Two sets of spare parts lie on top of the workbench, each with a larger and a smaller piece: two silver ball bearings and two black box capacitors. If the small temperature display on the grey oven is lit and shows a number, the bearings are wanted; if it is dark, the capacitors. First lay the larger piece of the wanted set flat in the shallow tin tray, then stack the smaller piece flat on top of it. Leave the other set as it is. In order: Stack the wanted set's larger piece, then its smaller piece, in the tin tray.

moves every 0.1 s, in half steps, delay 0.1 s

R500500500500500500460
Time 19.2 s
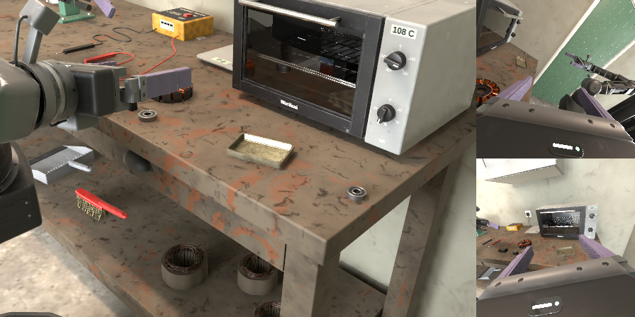C530 R474557404548518586587488453110e361522357 L425560511550518415426457448110e311545542

R507502513500500500460
R516504531498498500460
R524510554493496504460
R531514575485492506500
R534520586479490507500
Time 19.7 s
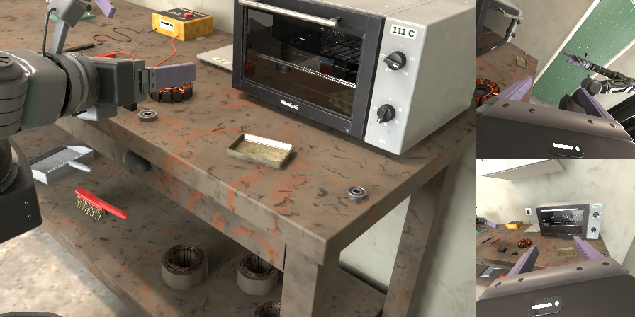C530 R479559415545525586590488457077e368518354 L425560511550518415426457448110e311545542

R533524591477488508500
R530526594478488510500e587454494
R526526595476488510500
R520528594475488508500
R514532596475488508500
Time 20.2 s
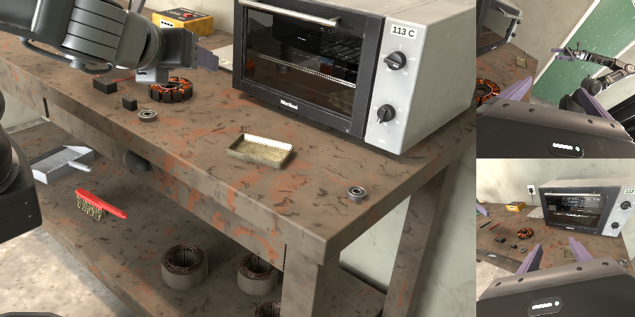C530 R487567441531548582595488472064e393504356 L425560511550518415426457448110e311545542

R503536594475486508500
R494540592475486508500 L500498498
R485544588477488508500
R472548585477488508500
R458550579476486510500
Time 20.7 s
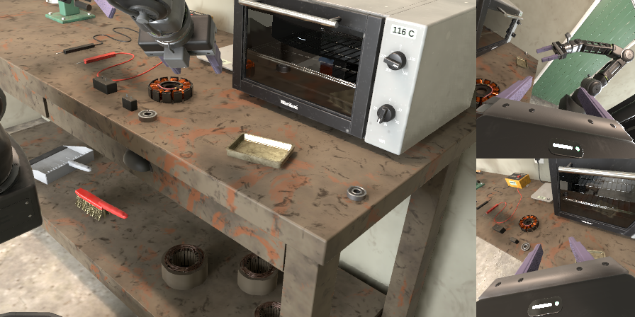C530 R485579467515569571599491487064e415493371 L425560511550518415426457448110e311545542

R447552569476486510500
R437556559475488508500
R430554549477488508500
R427550537481490507500
R431544528487492505500
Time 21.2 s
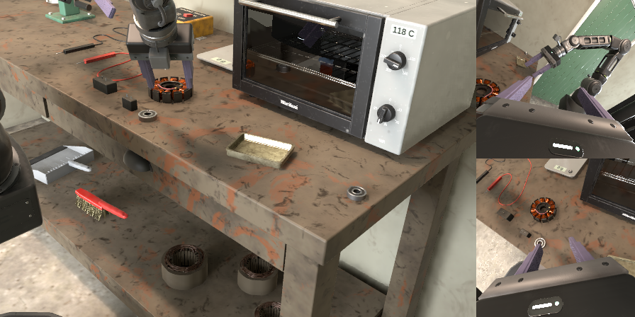C530 R467594483501584555600498500064e428491385 L425560511549518415426457448110e311545542

R441534519
R453524512498498500500
R470514505
hold
hold
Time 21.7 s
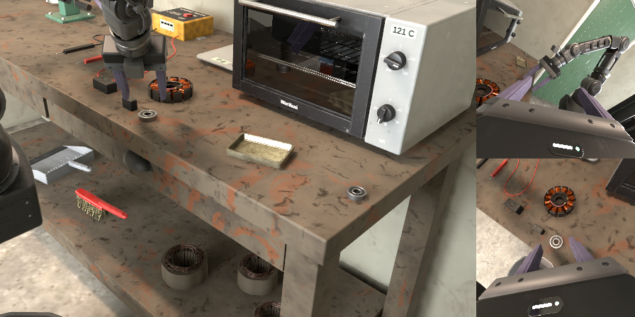C530 R457600486499586552600500502064e430491388 L425560511549518415426457448110e311545542

hold
hold
hold
hold
hold
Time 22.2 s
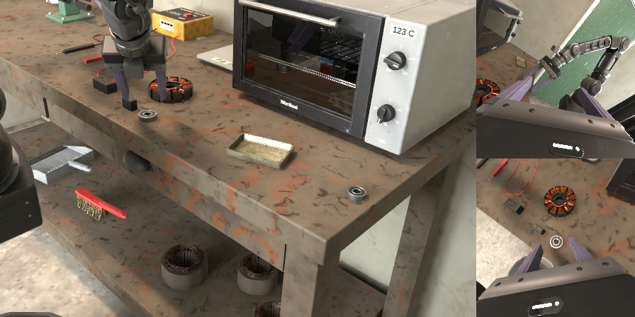C530 R457600486499585552600500502064e431491388 L425560511549518415426457448110e311545542

R499514511
R499530521500500502500
R500538523
R498538517
R499532511
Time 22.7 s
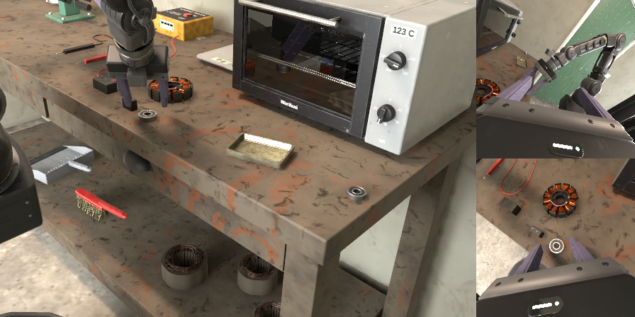C530 R457608491498585552600501503064e439493396 L425560511549518415426457448110e311545542

R499528504
R500522502
R500514500
R500506498
hold
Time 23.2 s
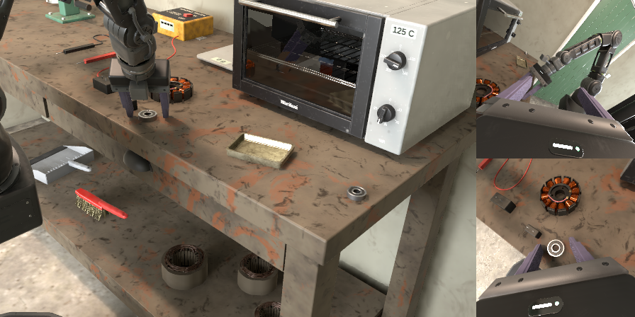C530 R457614492498585552600500502064e443495399 L425560511549518415426457448110e311545542

hold
hold
R500498498500500500464
hold
hold
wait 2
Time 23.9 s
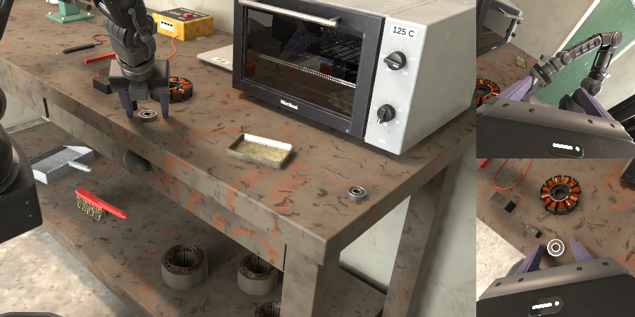C530 R457614492498585552600500502059e443495399 L425560511549518415426457448110e311545542

hold
hold
hold
R499490496
R499474494
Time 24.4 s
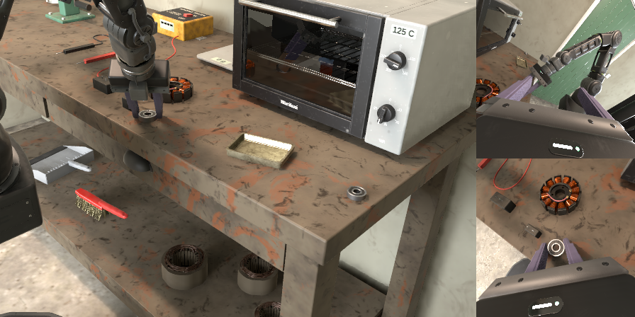C530 R457613492498585552600501502038e442494399 L425560511549518415426457448110e311545542

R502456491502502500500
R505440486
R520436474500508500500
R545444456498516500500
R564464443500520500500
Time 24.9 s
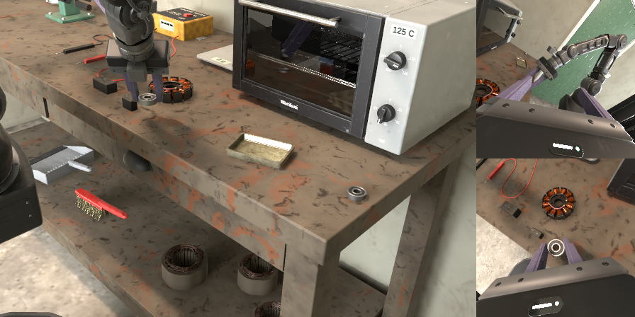C530 R460600487501585552600500497038e430491388 L425560511549518415426457448110e311545542

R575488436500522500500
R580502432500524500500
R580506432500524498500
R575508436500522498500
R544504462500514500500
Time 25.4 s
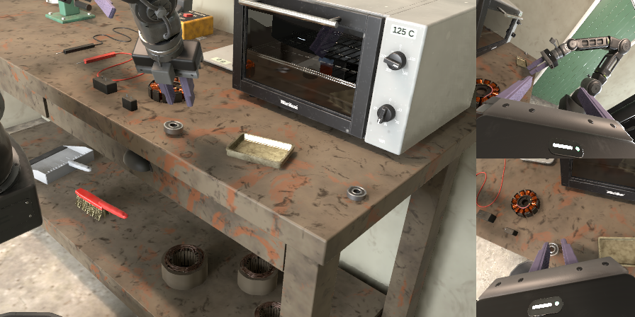C530 R481598470512585551597500476028e427491383 L425560511549518415426457448110e312545542

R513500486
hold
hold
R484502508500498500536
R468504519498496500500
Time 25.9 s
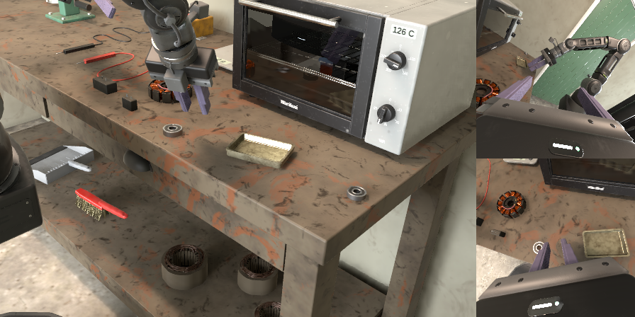C530 R485598467514585551596501472028e427491383 L425560511549518415426457448110e311545542

R459508525498494500500
R455512526498492500500
R461520524498492499500
R466530521498492499500
R477536514498494500500
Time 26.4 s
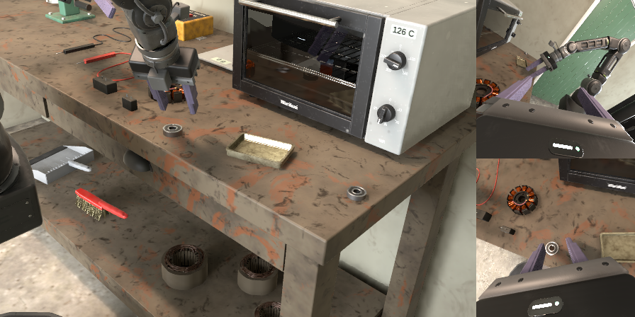C530 R474603474511586549598500479059e430491386 L425560511549518415426457448110e312545542

R489538507
R496536501
R498528499
R500520498
R500514498
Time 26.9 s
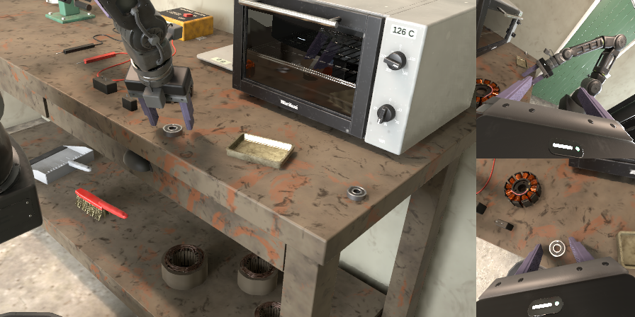C530 R472612476510587549598500480064e436493390 L425560511549518415426457448110e311545542

R500506500
R500502498
hold
hold
R500498498500500500464
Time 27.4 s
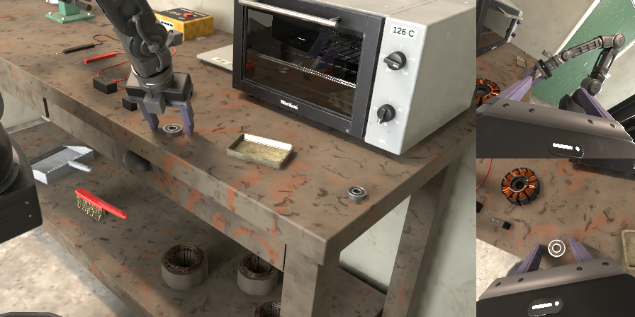C530 R472614476510587549598500480064e437493391 L425560511549518415426457448110e311545542

hold
hold
hold
hold
hold
hold
